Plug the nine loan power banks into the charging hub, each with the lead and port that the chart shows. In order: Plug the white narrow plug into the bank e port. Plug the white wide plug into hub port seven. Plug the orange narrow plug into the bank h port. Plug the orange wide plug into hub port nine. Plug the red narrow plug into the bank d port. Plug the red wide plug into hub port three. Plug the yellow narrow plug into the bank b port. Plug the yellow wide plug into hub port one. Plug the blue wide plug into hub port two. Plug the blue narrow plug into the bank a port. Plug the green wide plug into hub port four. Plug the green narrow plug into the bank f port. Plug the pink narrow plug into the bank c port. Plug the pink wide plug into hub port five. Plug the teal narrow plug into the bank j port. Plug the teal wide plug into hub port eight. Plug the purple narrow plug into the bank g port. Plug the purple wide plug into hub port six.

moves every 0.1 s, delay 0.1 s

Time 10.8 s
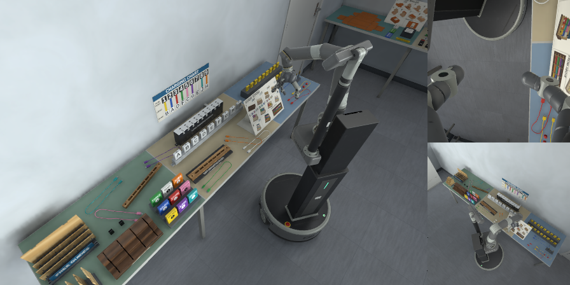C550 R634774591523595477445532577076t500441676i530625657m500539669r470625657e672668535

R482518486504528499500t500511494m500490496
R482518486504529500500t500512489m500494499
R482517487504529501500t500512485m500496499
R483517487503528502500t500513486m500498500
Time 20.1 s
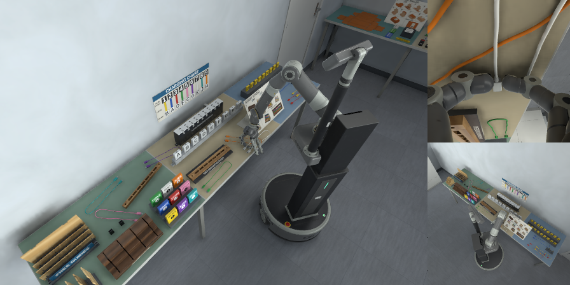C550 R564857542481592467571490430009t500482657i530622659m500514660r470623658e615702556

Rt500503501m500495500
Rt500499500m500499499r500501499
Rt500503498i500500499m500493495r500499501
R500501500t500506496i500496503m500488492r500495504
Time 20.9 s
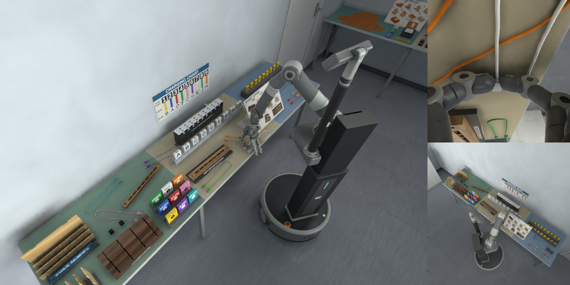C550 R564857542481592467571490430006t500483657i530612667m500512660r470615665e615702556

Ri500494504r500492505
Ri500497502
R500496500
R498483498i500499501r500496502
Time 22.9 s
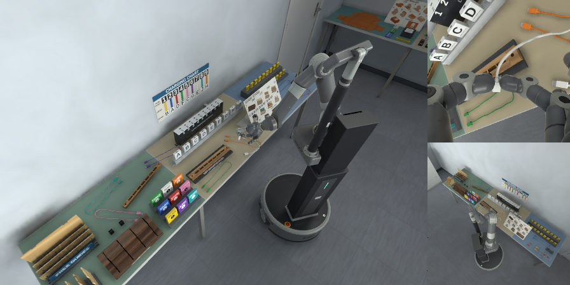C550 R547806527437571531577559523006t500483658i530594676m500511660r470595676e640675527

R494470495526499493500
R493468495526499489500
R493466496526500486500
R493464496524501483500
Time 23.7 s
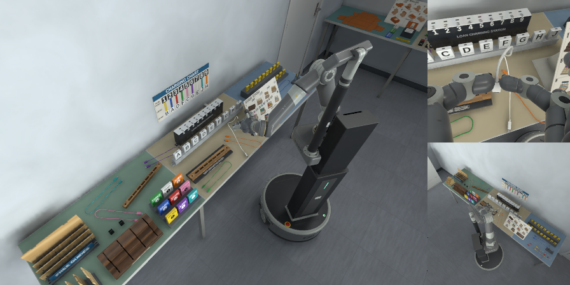C550 R542773525461556573586493551006t500483658i530594676m500511660r470595676e638675514

R495456502507500482500
R497473502503500490500
R498491501
hold
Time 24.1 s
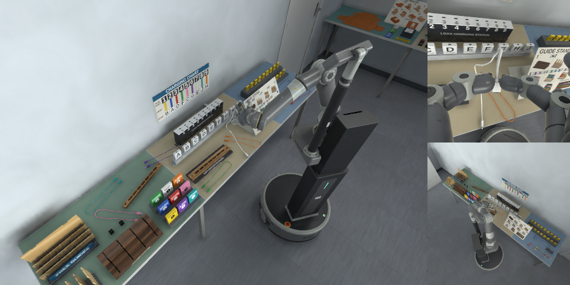C550 R541758526472556578581470550006t500483658i530594676m500511660r470595676e638675514

Rt500507495i500500501m500490494r500499501
Rt500505497m500493497
hold
hold
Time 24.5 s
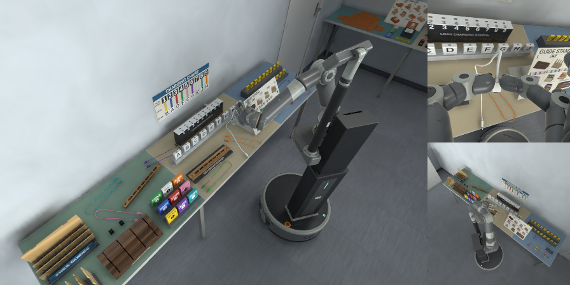C550 R541758526473556578581471550006t500483658i530595677m500511661r470595677e638675514

Rm500493496
hold
R500499501
R494498508501500500500
R486497518502499500500
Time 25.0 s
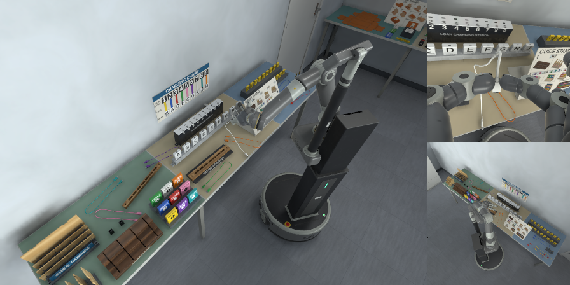C550 R541758526473556578582471550006t500483658i530594677m500511661r470594677e638675514

R476500528508493500500
R470506534516486500500t500505497i500500499m500492495r500500499
R466517531521480497500t500506497m500490494
R464527525522477493500t500507496m500488493
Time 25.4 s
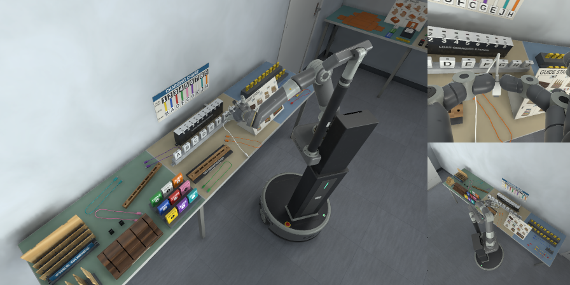C550 R531758537465546581576463553006t500483658i530594677m500511661r470594677e633677517

R463537518516483494500t500508495m500487492
R464543513507492497500t500509495i500501500m500485491r500501500e460530511
R465546509m500485490e459535509
R466547508e460537506
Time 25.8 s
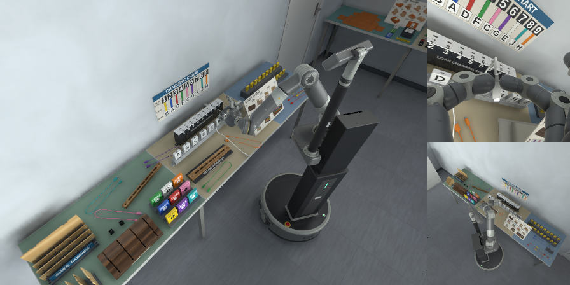C550 R515773546450532581559445558005t500483658i530594676m500511661r470594676e619688521

R467548506500498501500
R467548506
R466542516494499508500
R464533529487499518500
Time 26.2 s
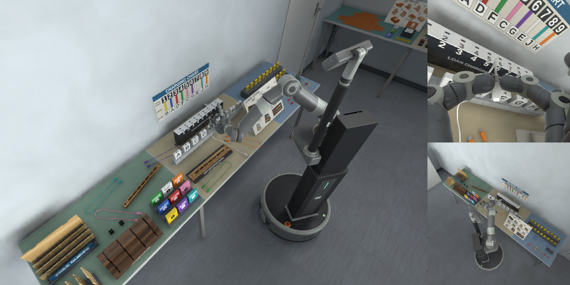C550 R500793549450531581559444558005t500483658i530595676m500511661r470595676e602705522

R472529542482498522500
R484529546479497522500
R503528545479497518500e510500543
R522527541480497512500
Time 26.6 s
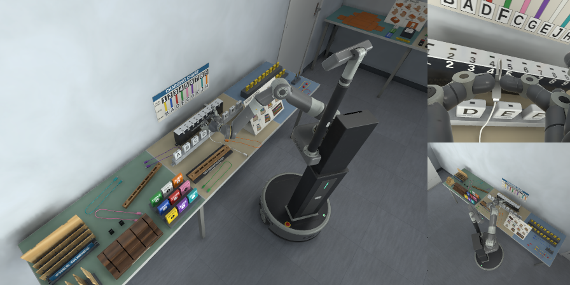C550 R487808566440534573570479568005t500483658i530595676m500511661r470595676e597715533

R525526531486498507500
R518526519492499503500
R508519508
Ri500499500m500486492r500499500
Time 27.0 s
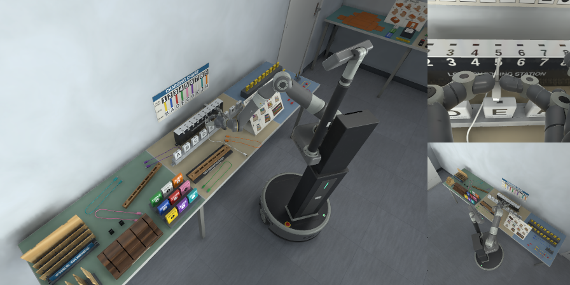C550 R495819579434540564570502571005t500483658i530595676m500511661r470595676e601714547

Rt500506496m500491494
Rt500505497m500493496
hold
R500500501i500503499r500504499
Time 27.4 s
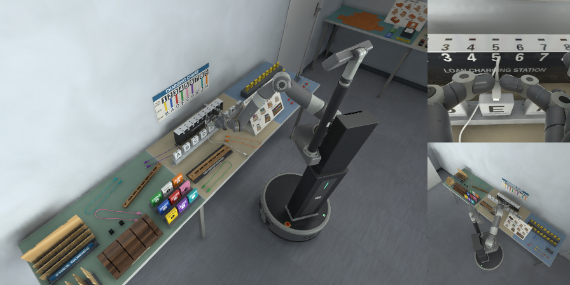C550 R496821579434541563570502571006t500483658i530594676m500511661r470594676e601715548

Ri500510495r500510495
hold
Ri500510495r500509495
Ri500509495r500509495
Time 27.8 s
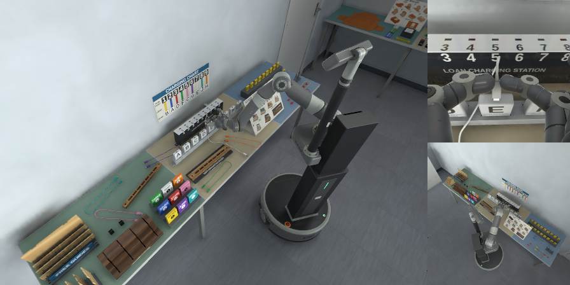C550 R496821580434541563570502571006t500483658i530601673m500511661r470601673e601715548

Ri500509494r500509494
Ri500509494r500509494
Ri500509494r500509494
Ri500509494r500509494
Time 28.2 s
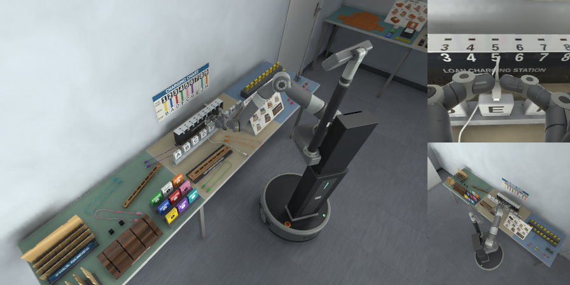C550 R496821580434541563570502571006t500483658i530611667m500511661r470611667e601715548

hold
hold
hold
R500500500499500499500
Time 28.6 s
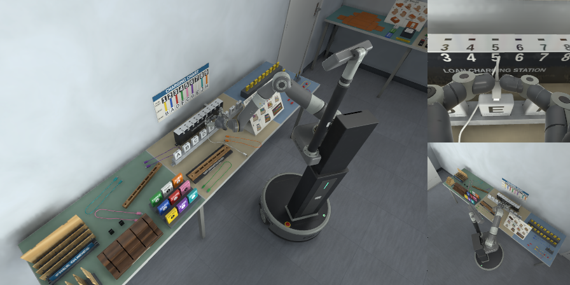C550 R496821580434541563570502571006t500483658i530620661m500511661r470620661e601715548

R497501503497500494500
R494502506494499489500
R492503506491499487500
R492503506491499487500
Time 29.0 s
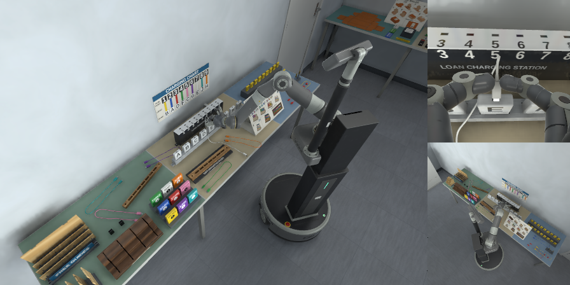C550 R494823581439552560570499572006t500483658i530620661m500511661r470620661e602714548

R492503506491499487500
R492503507491499486500
R491503507491499486500
R491503506491499487500
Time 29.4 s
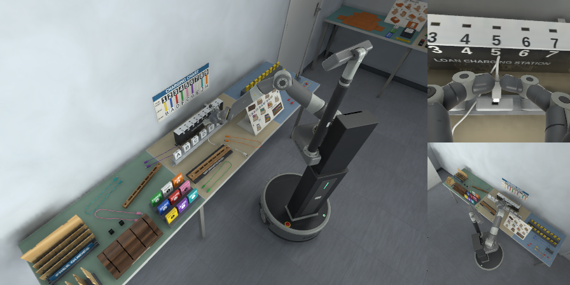C550 R491824584451570551569495573006t500483658i530620661m500511661r470620661e603714551

R492504507492499487500
R493505506492498487500
R496511503494499492500
R499515501
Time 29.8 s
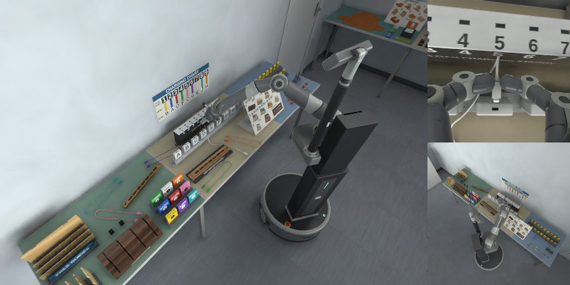C550 R488827586464584541566491574006t500483658i530620661m500511661r470620661e601724558

R500513499
R501508499
R504505499
R506502498
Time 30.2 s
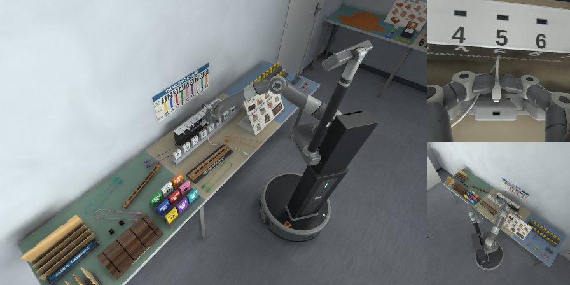C550 R488832586465584541566492574006t500483658i530620661m500511661r470620661e600728559

R505498498
R503496498
R502494498
R502493498
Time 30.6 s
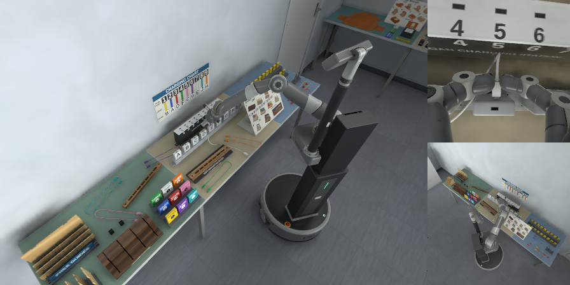C550 R489831585465584541566492574006t500483658i530620661m500511661r470620661e601726559

R503494498
R503496498
R503496497
R504495497
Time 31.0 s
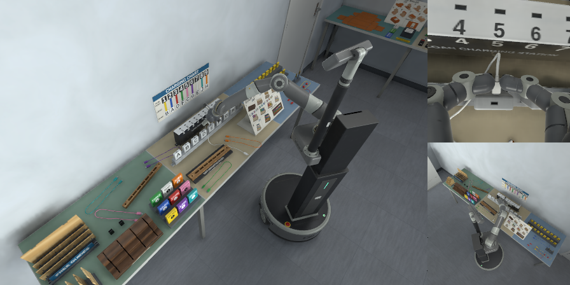C550 R491829584465584541566492574006t500483658i530620661m500511661r470620661e602724559

R504495497
R504496497500500499500
R501495499
R499492501
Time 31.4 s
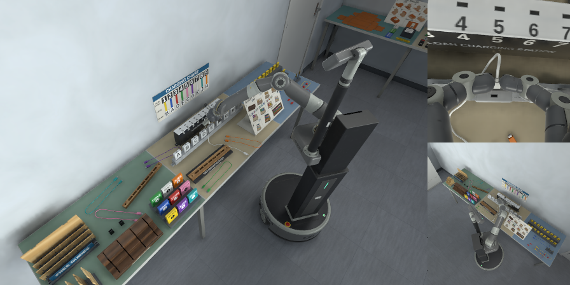C550 R492827583465584541566491574006t500483658i530620661m500511661r470620661e603721558

R500487501
R502485499
R502490498
hold
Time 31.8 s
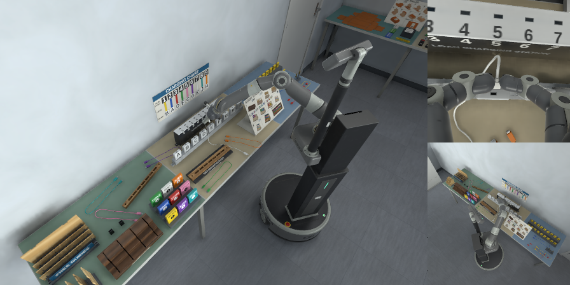C550 R492822583465584541566491574006t500483658i530620661m500511661r470620661e604719558

hold
hold
R503499499504500506500
R505498497508500512500
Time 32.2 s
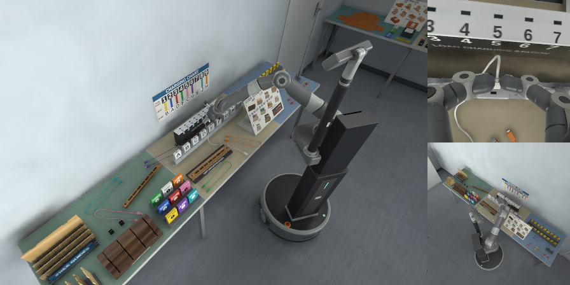C550 R492822583465584542566491574006t500483658i530620661m500511661r470620661e604719558

R506497494509501513500
R506497494509501513500
R506499495509501513500
R506499496509501513500
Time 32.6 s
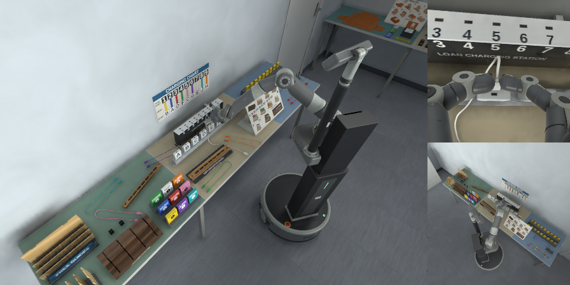C550 R494821581450569552568494573006t500483658i530620661m500511661r470620661e605710549

R505498496509501513500
R504498496508500513500
R503499496505500508500
hold
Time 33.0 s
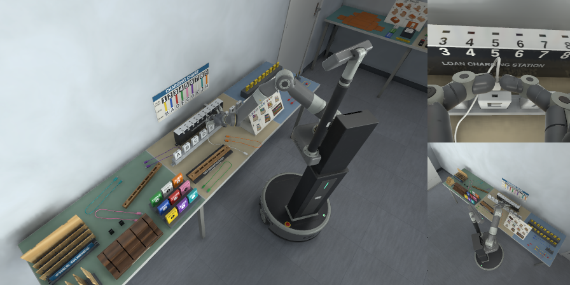C550 R496820580439552560569498572006t500483658i530620661m500511661r470620661e603709543

hold
R500500500500500501500
R500500500
hold
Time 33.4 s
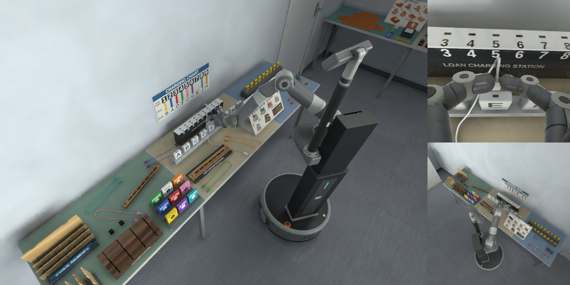C550 R496820579438551560569499572006t500483658i530620661m500511661r470620661e603709543

R500501500501500500500
R502508498504501503500
R504514496506502506500
R503513497504501505500
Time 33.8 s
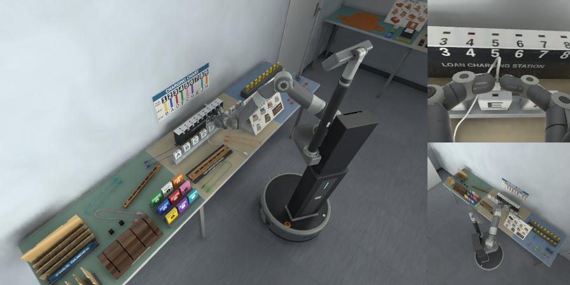C550 R497822579437547562570498571006t500483658i530620661m500511661r470620661e602711542

R501507500
R501503501501500501500
R501503499
R500503499
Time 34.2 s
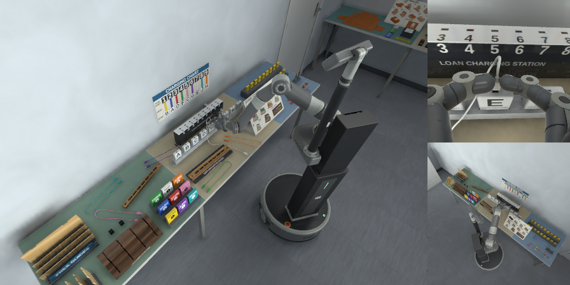C550 R497825579436543564570499571006t500483658i530620661m500511661r470620661e599715542

R500503500
hold
hold
hold
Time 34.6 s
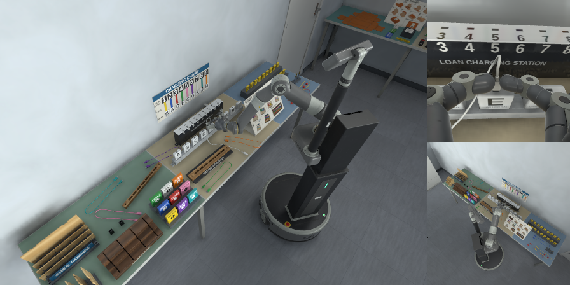C550 R497826579436542564570499571006t500483658i530620661m500511661r470620661e598716542

R501501501495500494500
R500501501490500489500
R500500501488500487500
R500500501488500486500
